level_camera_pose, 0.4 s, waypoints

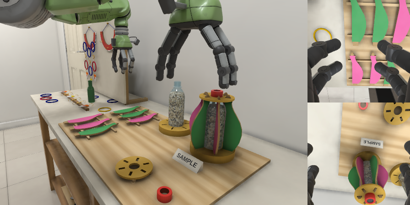R 78 54 392, 3 100 1, -74 2 67, 126, tips 18 -71 147, 18 71 147, -18 71 147, -18 -71 147. L -139 98 907, 0 100 0, 61 0 -79, 49, tips 18 33 146, 18 -32 147, -18 -32 147, -18 33 147. Base. Camera 1066, 0 27 96, 100 -1 0
R520514348503600501426502567126t500500500i500500500m500500500r500500500 L465524477500600500561500421049t500500500i500500500m500500500r500500500 B500500500

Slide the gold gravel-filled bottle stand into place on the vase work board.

R517513366505600503424502565095t500514500i500481500m500481500r500519500 L465541477500600500561500421050t500500501
